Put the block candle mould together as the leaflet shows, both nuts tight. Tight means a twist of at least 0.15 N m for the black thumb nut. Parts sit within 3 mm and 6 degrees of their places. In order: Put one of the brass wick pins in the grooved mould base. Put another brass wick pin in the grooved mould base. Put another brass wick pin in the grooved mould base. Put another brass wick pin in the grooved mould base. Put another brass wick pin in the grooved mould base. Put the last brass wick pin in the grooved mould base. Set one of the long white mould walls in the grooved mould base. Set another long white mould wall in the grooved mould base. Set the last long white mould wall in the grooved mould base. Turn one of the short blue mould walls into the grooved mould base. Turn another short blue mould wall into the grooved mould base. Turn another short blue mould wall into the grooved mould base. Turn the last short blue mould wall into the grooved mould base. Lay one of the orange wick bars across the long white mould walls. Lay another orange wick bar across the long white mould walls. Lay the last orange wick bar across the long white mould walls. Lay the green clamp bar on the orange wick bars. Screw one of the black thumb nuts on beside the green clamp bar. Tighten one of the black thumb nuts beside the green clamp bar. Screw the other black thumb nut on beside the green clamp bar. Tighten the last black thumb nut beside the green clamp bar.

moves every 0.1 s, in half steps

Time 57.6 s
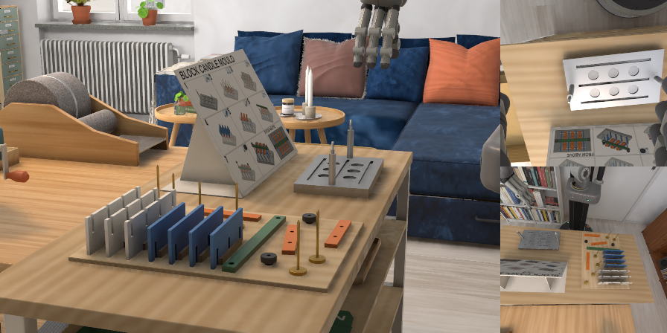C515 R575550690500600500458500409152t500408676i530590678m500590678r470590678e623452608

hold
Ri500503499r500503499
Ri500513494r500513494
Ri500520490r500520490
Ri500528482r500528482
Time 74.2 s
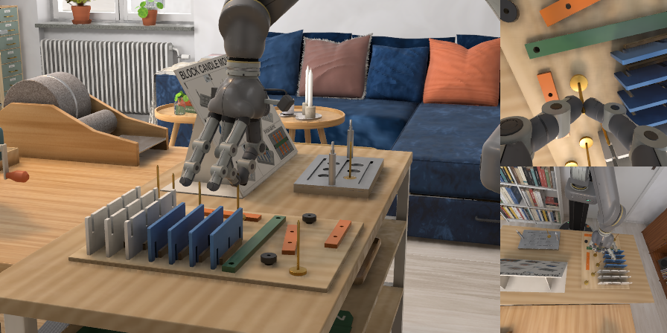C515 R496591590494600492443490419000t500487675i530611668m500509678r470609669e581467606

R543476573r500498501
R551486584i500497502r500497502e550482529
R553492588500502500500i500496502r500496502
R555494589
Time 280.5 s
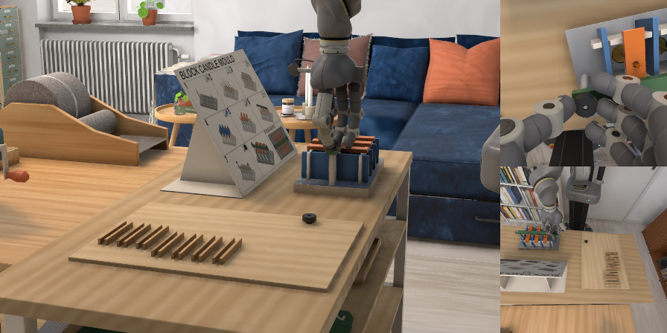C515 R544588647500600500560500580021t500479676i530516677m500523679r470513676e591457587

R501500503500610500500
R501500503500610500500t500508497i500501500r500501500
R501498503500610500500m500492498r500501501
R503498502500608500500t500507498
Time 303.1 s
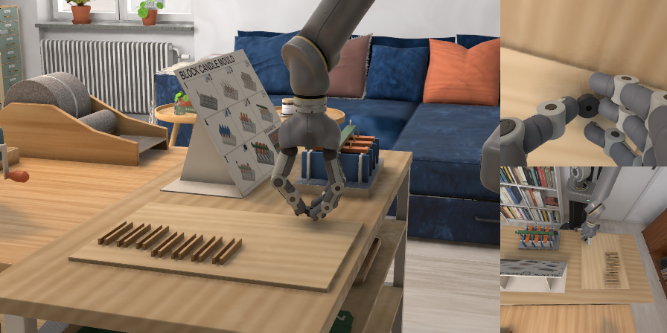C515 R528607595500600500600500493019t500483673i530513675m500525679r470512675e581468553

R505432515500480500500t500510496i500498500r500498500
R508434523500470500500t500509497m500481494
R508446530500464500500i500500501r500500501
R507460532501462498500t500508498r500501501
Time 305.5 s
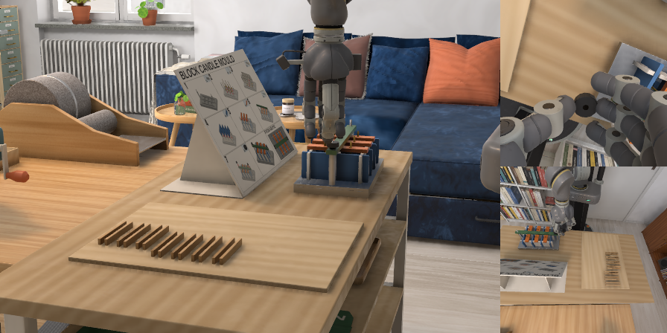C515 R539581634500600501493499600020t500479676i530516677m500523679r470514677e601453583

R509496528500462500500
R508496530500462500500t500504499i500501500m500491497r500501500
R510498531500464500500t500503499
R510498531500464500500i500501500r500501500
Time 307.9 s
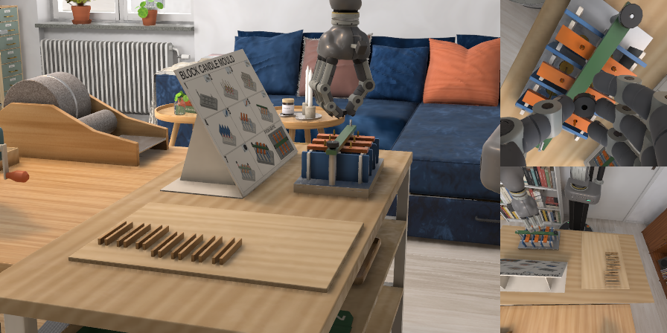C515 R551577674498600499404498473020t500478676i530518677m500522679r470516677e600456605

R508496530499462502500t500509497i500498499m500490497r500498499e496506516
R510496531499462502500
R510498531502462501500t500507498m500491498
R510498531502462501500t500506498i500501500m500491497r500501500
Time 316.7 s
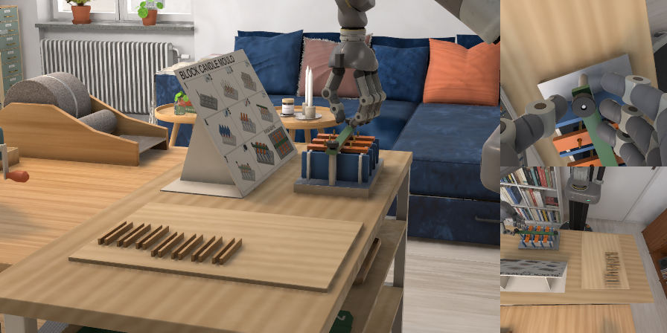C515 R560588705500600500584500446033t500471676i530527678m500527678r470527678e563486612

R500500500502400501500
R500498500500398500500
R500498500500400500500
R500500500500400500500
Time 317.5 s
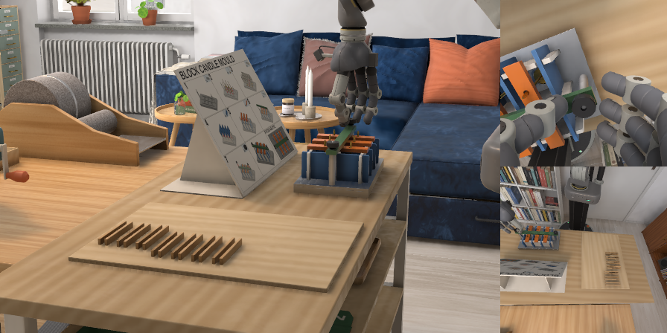C515 R560588705500600500563500578033t500471676i530527678m500527678r470527678e580473620

R500500500500400500500
R501500498500400500500
R501500498500400500500
R500500500500400500500
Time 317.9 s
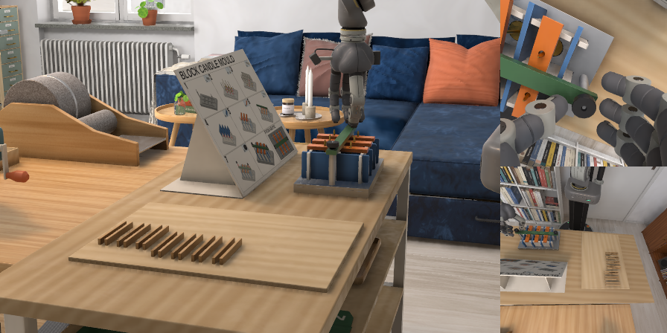C515 R560588705500600501481499598033t500471676i530527678m500527678r470527678e588470623

R500500500500400500500
R500500500498400499500
R500498500498400499500
R500500500500398500500e521496512
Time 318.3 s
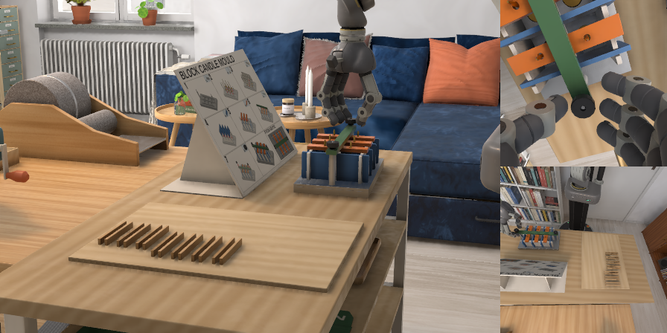C515 R560588705500600500417500556033t500471676i530527678m500527678r470527678e594469627

R500500500500400500500
R500500500500400500500
R502500501500400500500
R502500501500400500500
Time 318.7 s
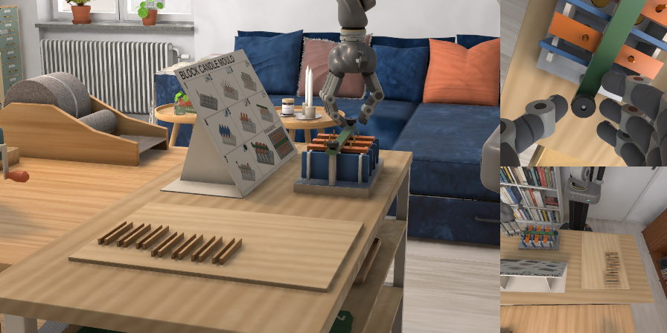C515 R560588705500600500400500491033t500471676i530527678m500527678r470527678e599468630

R498500499500400500500
R498500499500400500500
R500500500500400500500
R500498500500398500500
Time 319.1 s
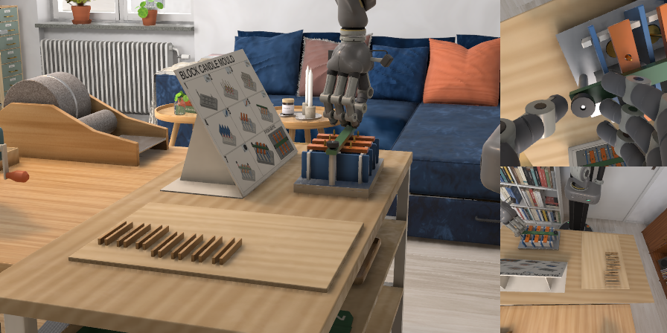C515 R560588705500600500443500418033t500471676i530527678m500527678r470527678e605468633

R500500500500400500500
R500500500498400499500
R500500500498416499500
R500500500500456500500
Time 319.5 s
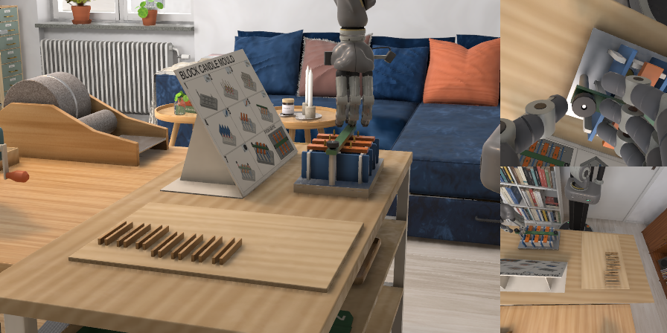C515 R560588705500600500507500400033t500471676i530527678m500527678r470527678e609468636

hold
hold
hold
Rt500505500i500495500m500496500r500495500
hold
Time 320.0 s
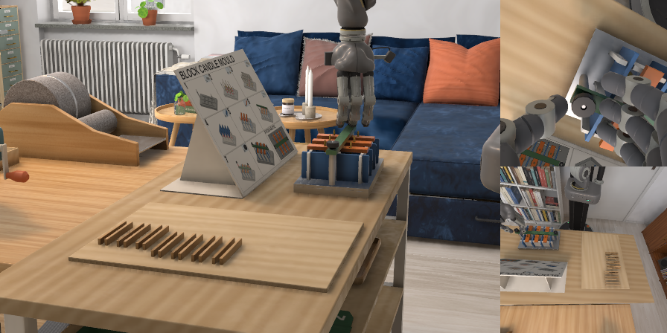C515 R560588705500600500508500400032t500471676i530526678m500527678r470526678e610468636

Rm500496500r500495500
Rt500505500i500495500m500496500r500495500
Rt500499500i500496500m500496500r500495500
Rt500499500m500499500
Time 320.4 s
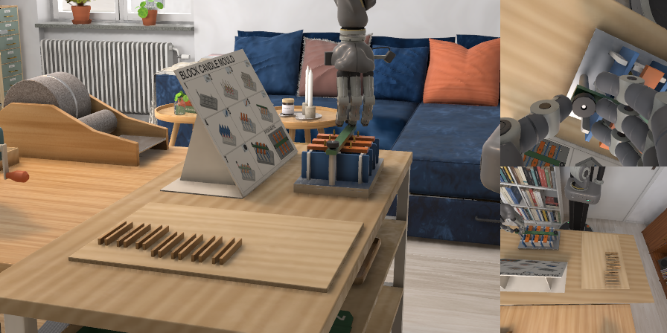C515 R560588705500600500508500400024t500475676i530520678m500523678r470520678e610468636

Rt500509497i500497499m500496499r500497499
Rt500520493i500493497m500491497r500493497
Rt500527488i500489495m500487495r500489495
Rt500523490i500492496r500492496
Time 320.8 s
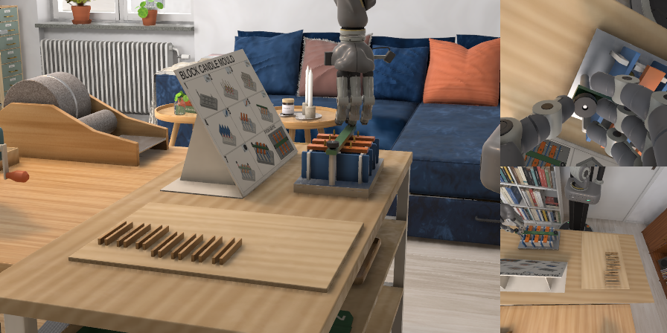C515 R560588706500600500508500400021t500479675i530513675m500523678r470513675e610468636

R500500496499516502500t500520492i500495499m500485496r500495499
R501498494499560502500t500517494i500499501r500499501
R501498494500594500500t500515494i500501501r500501501
R500500493500606500500t500513495i500502501m500486496r500502501
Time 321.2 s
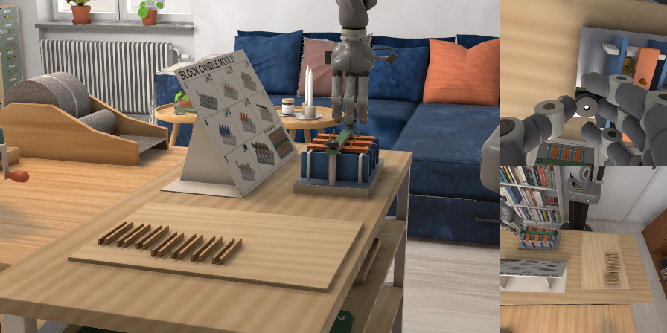C515 R560588706500600500478500403020t500480675i530509674m500524679r470509674e607468635

R499500495500610500500t500511496i500503501m500489497r500503501
R497500494500610500500t500509497i500504501m500491497r500504501
R496500495500608500500t500507497i500504501r500504501
R496500495500610500500t500507497i500503501r500503501e465502480
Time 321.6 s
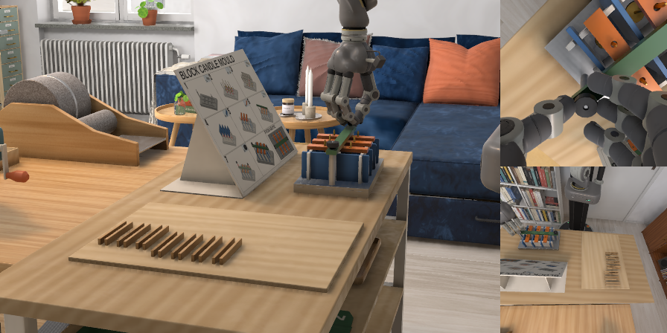C515 R561588705500600500408500460021t500479676i530513675m500523678r470513676e602468632

R495500497500610500500
R495500497500608500500t500509496m500490497
R497500498500608500500t500512496i500499500r500499500
R496500500500610500500m500490497
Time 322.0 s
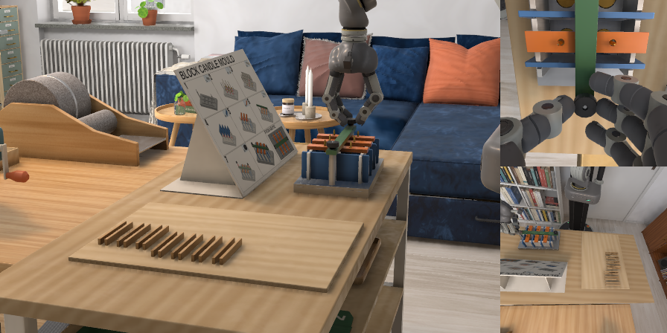C515 R561588705500600500409500541021t500478675i530514676m500523678r470514676e596468628

R496500500500610500500t500513496i500498500m500489497r500498500
R496500500500608500500
R495500501500608500500t500512496
R496500502500610500500t500510496m500490497r500501500
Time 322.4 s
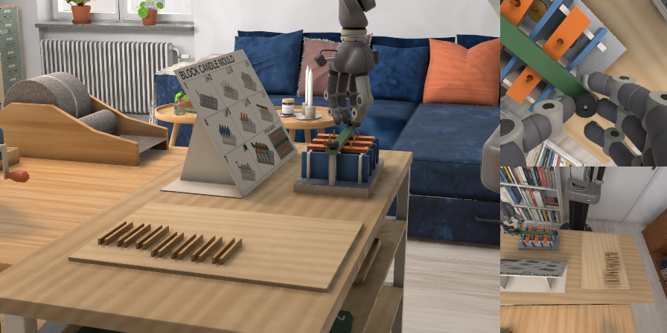C515 R561588705500600500469500595021t500479676i530512676m500523678r470512676e589470624

R496500502500610500500t500509497i500501500
R498500503500610500500t500508497i500502500m500491497r500502500
R498500503503608499500t500507498
R498500503501608498500m500491498e457520478
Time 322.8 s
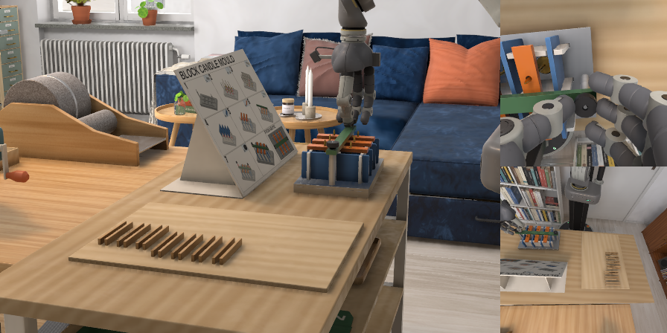C515 R560588705500600500550500587021t500479676i530514676m500523678r470514676e582472620

R501500503500608500500t500508497
R501500503500608500500t500509496m500491497
R501500503500610500500t500510497i500499500m500490497r500499500
R501500503501610498500
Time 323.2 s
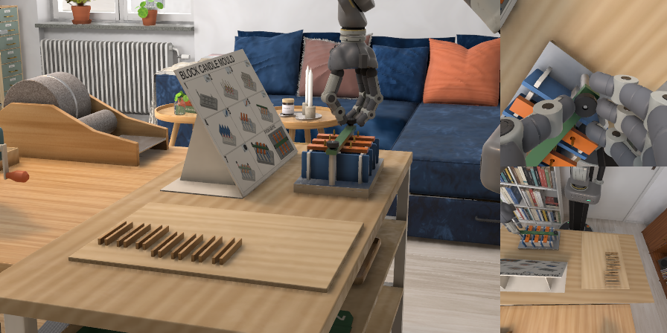C515 R560588705500600500598501521021t500479676i530514676m500523678r470514676e573478616

R502500501501608498500t500510497
R502500501500608500500
R503500499500608500500t500508497
R503500499500608500500i500501500m500491497r500501500
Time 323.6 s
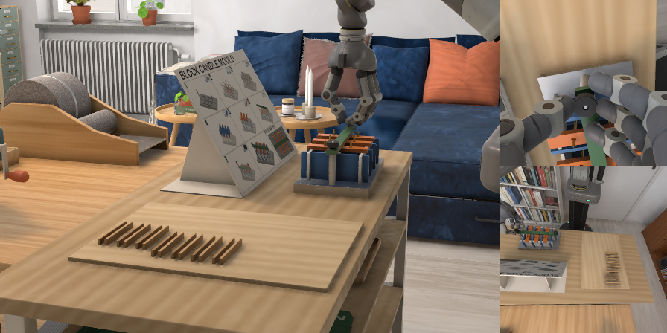C515 R560588705500600500581500442021t500479676i530513676m500523678r470513676e564485612

R503500499500590500500t500507498i500501501
R501500498500548500500
hold
hold
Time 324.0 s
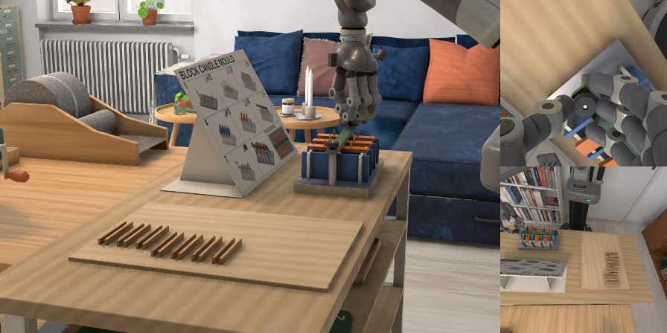C515 R560588705500600500550500413021t500478676i530514677m500523678r470514676e559490610

R501500498t500506498m500493498
Rt500503499m500497499
Rt500499500i500501500m500501500
Rt500498500i500502500m500502500r500502500
Rt500497500i500504500m500503500r500504500
Rt500496500i500505500m500504500r500505500
Rt500494500i500509501m500505500r500509501
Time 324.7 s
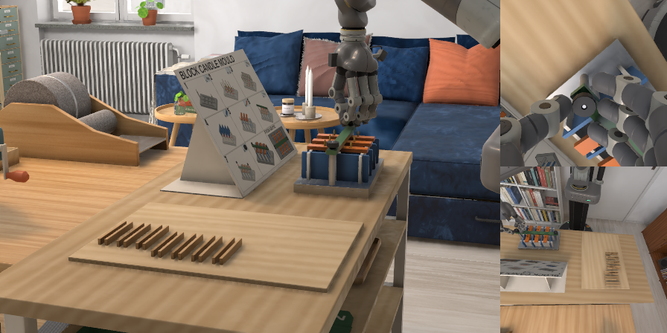C515 R560588705500600500550500414028t500475676i530518677m500526678r470517676e559490610

Ri500508501m500501500r500509502
Rt500497500i500507501
Rr500504501
R500500500500498500500
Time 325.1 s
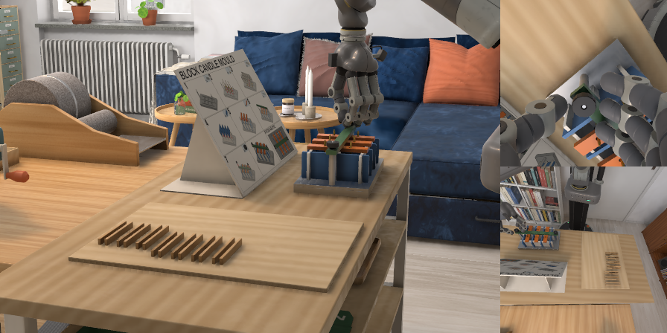C515 R560588705500600500550500414034t500470676i530526678m500527678r470525678e559490610

R500500500500464500500t500500499
R500500500500418500500r500501500
R502498501500396500500
R500498500500394500500e536466514
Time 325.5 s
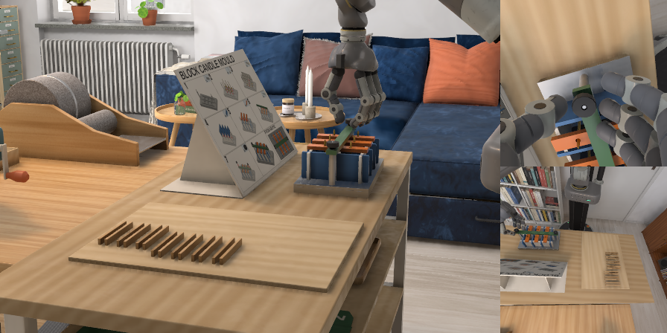C515 R560588705500600500581500441033t500470676i530527678m500527678r470526678e565484613

R500500500500392500500
R500500500500392500500
R500498500500392500500
R500500500500394500500
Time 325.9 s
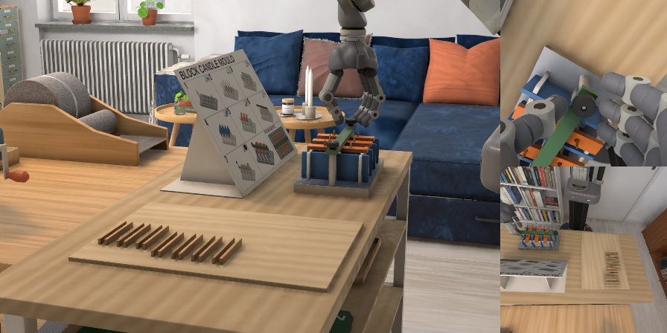C515 R560588705500600500595500531033t500470676i530527678m500527678r470527678e574477617

R500500500500394500500
R500498500500392500500
R501498498500392500500
R501500498500394500500
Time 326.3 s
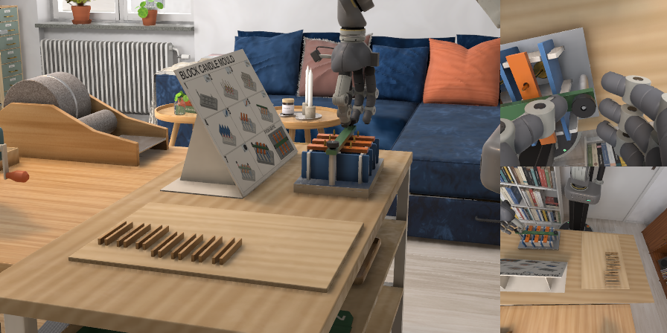C515 R560588705500600500550500586033t500470676i530527678m500527678r470527678e582472621

R500500500499394502500
R500500500499392502500
R500500500500392500500
R500500500500394500500
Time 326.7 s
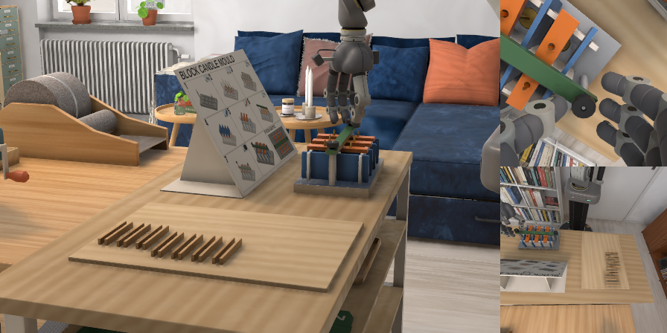C515 R560588705500600500460500592033t500470676i530527678m500527678r470527678e590469625

R500500500500394500500
R502498501500392500500
R500500500500392500500
R500500500500394500500
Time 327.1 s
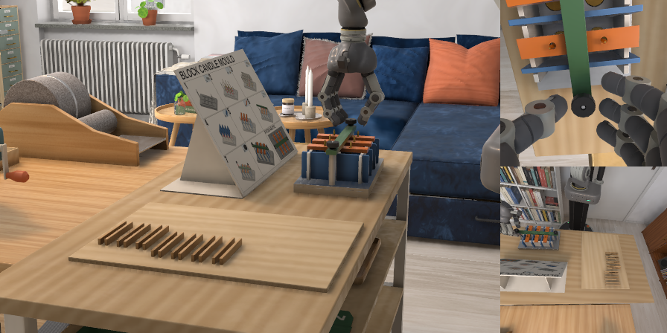C515 R560588705500600500405500532033t500470676i530527678m500527678r470527678e597468628

R500500500500394500500
R500500500500392500500
R500500500500392500500
R500500500500392500500
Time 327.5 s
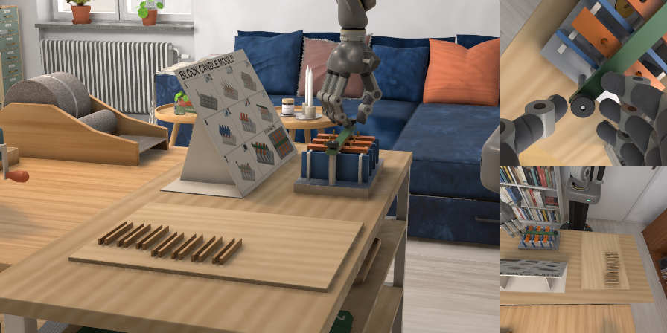C515 R560588705500600500413500451033t500470676i530527678m500527678r470527678e603468632

R500498500500394500500e516500512
R500500500500392500500
R500500500500392500500
R502500501500396500500
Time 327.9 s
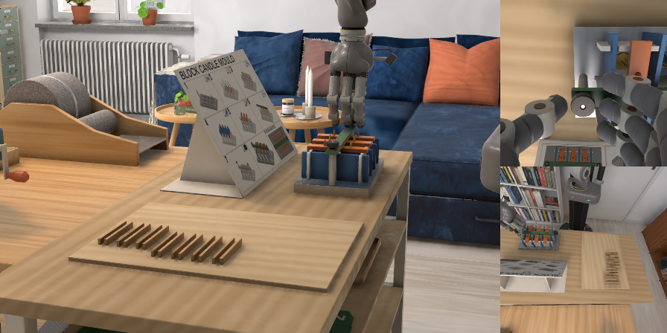C515 R560588705500600500477500403033t500470676i530527678m500527678r470527678e607468635

R500500500500430500500
R498500499500474500500
hold
hold
Rt500502500i500498500m500497500r500498500
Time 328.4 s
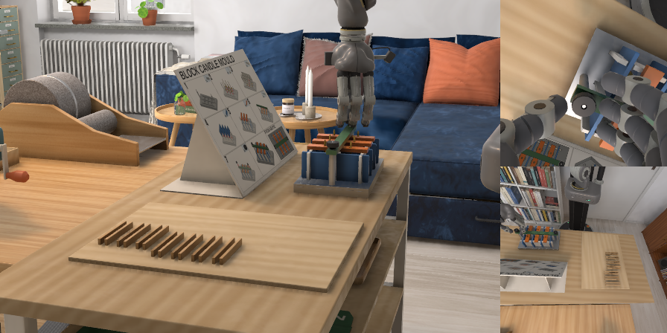C515 R560588705500600500508500400033t500470676i530527678m500527678r470527678e609468636

Rt500509500i500495500m500494500r500495500
Rt500504500
Rt500504500i500495500m500494500r500495500
Rt500499500i500495500m500499499r500495500
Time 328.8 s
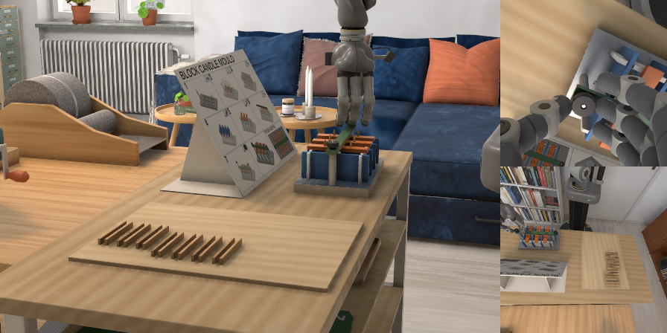C515 R560588705500600500508500400024t500475676i530521678m500522679r470522678e609468636

Rt500508498i500496499m500495498r500497499
Rt500519493i500492497m500489496r500492497
Rt500527488i500489495m500484495r500489495
R501500498500502500500t500523490m500485495
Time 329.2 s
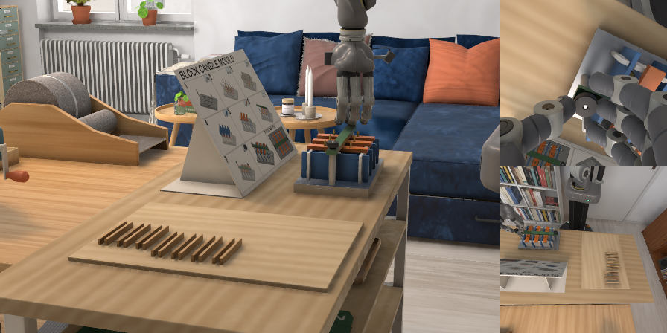C515 R560588706500600500508500400020t500480675i530514675m500523678r470514675e609468636

R502500497500538500500t500520491i500494498m500483494r500494498
R501500494500582500500t500517493i500499500m500482494r500499500
R501500494500604500500t500515494i500501501m500483495r500501501
R500500496500608500500t500514495i500503502m500484496r500503502
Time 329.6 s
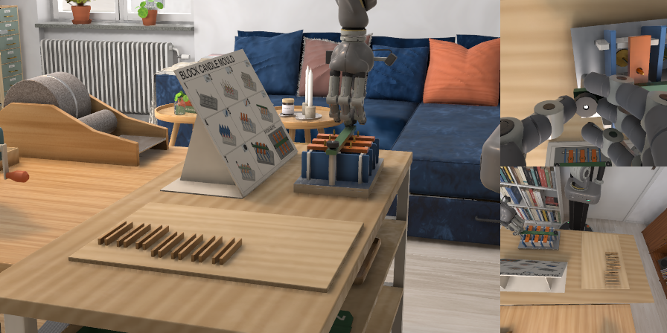C515 R561588706500600500449500414020t500480675i530509674m500523679r470510674e606468634

R499500495500610500500t500513496m500485496
R499500495500610500500t500511496i500503501m500486496r500503501
R498500496500610500500t500510496i500503501m500488496
R498500496500610500500t500509497i500503501m500489497r500503501
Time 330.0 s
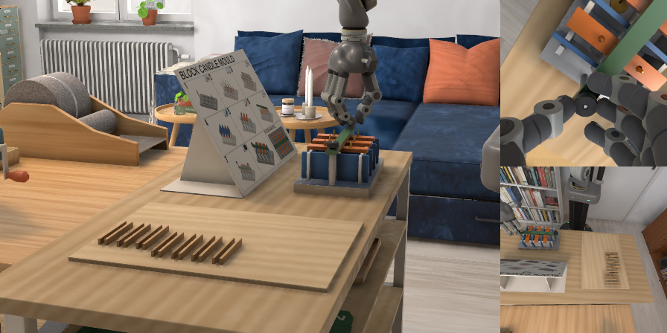C515 R561588705500600500402500480020t500479675i530513676m500523679r470513675e601468631

R497500498500608500500t500508497
R497500498500608500500
R497500498500610500500i500501500
R496500500500610500500
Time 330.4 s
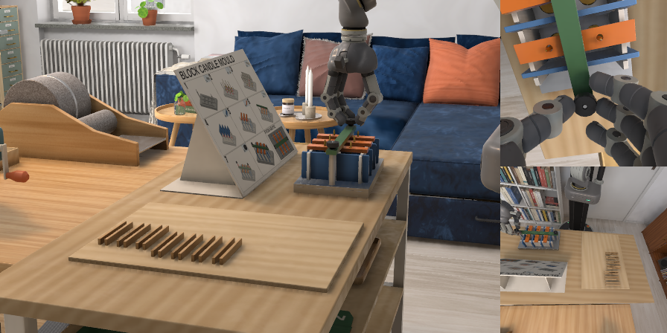C515 R561588705500600500414500550021t500479675i530514676m500523679r470514676e595468628

R496500500500610500500
R496500500500610500500e463510481
R497500501500608500500
R497500501500608500500
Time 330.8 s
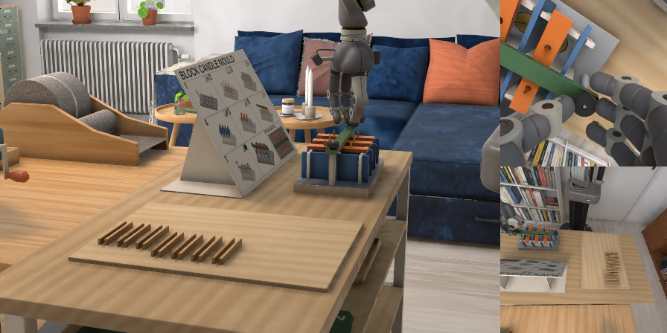C515 R561588705500600500489500599021t500478675i530515676m500522679r470514676e588470624

R497500501500610500500
R496500502502610501500
R499500502502610501500
R499500502500608500500
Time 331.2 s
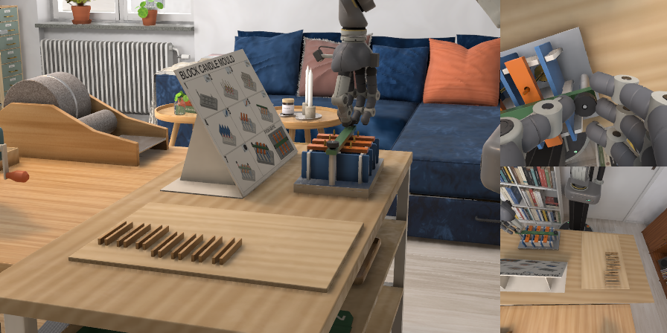C515 R560588705500600500567500575021t500478675i530515676m500522679r470514676e581473620

R498500503500610500500t500511496i500499500m500488496r500499500
R499500502500608500500
R501500503500608500500e454532480
R501500503500608500500
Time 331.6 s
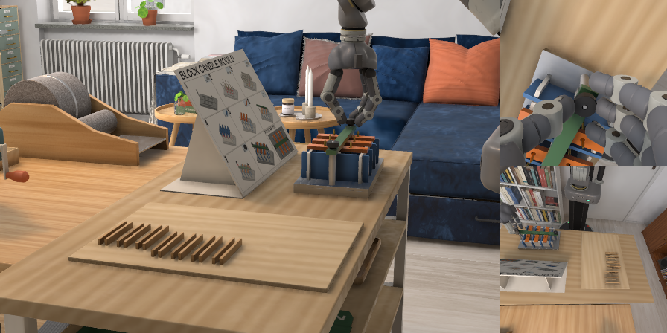C515 R560588705499600500599501511020t500479675i530514676m500522679r470514676e572478616

R502500501501608498500
R502500501500608500500t500509497r500501500
R502500501500608500500
R503500499500604500500i500501500m500489496
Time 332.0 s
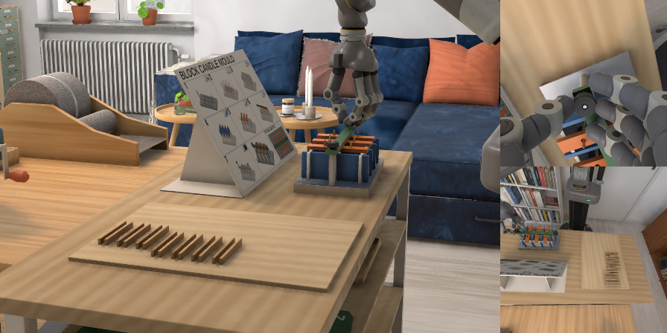C515 R560588705500600500567500426021t500479676i530514676m500522679r470514676e562486612

R503500499500570500500
R501500498498528499500m500489497
hold
R501500498500498500500
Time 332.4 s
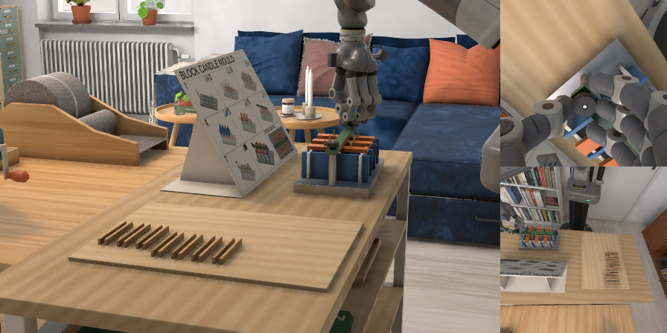C515 R560588705500600500549500413021t500479676i530514676m500523679r470514676e559491611

hold
Rt500508497m500490497
Rt500503499m500496499
Rt500499500m500501500
Rt500498500i500502500m500502500r500502500
Rt500497500i500504500m500503500r500504500
Rt500496500i500505500m500504500r500505500
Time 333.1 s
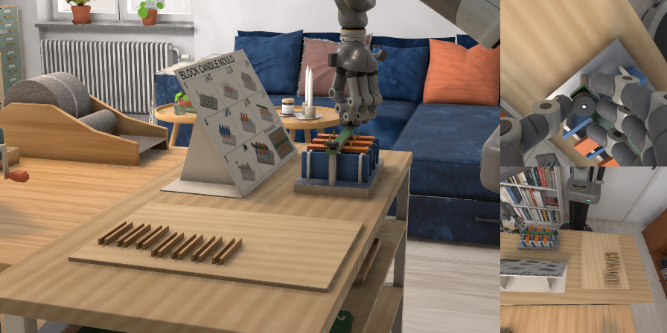C515 R560588705500600500550500413025t500476676i530516676m500524679r470516676e559490610

R500500500t500494500i500508501m500504500r500508501
Ri500508501m500502499r500508501
Rt500497500i500507502r500507502
Rt500499500
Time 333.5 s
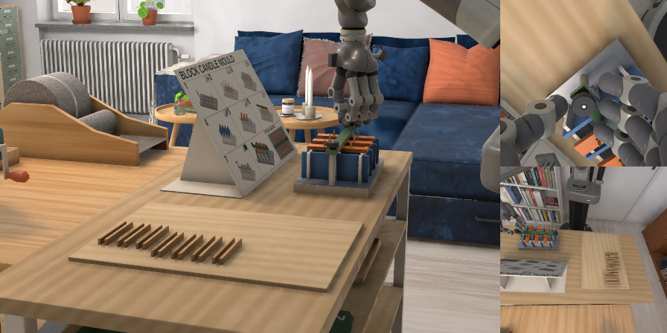C515 R560588705500600500550500414033t500471676i530524677m500527678r470524677e559490610

R500500500500498500500
R500500500500462500500
R500500500500418500500i500501500r500501500
R502498501500398500500
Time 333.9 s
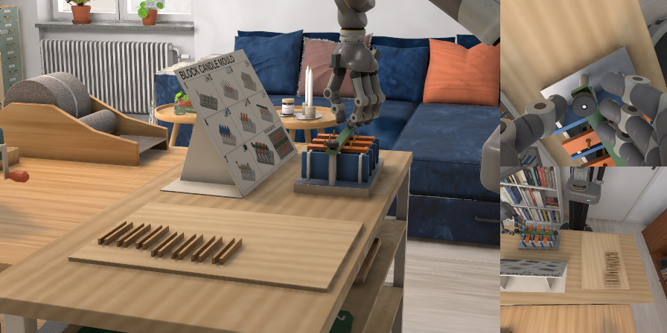C515 R560588705500600500567500426033t500471676i530526678m500527678r470526678e562487612

R500498500500392500500
R500498500500392500500
R502500501500392500500
R500500500500392500500
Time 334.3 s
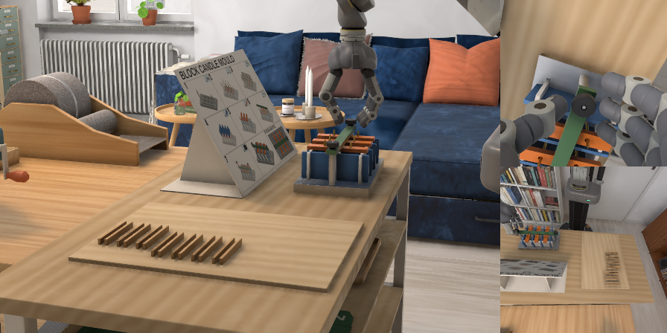C515 R560588705500600500599500510033t500470676i530527678m500527678r470527678e572478616

R500500500500394500500
R500498500500394500500
R500498500500392500500
R500500500499392502500
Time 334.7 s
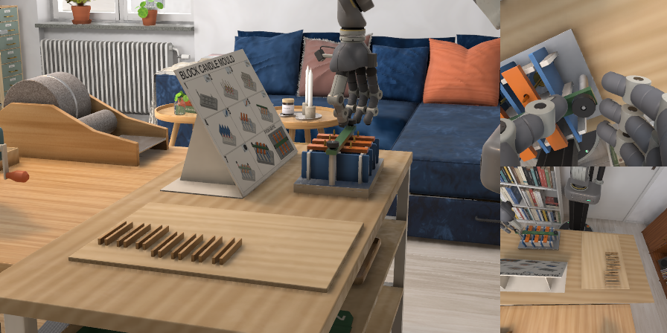C515 R560588705501600500568499574033t500470676i530527678m500527678r470527678e581473620

R501500498499392502500
R500500500500394500500
R500500500500394500500
R500498500500394500500
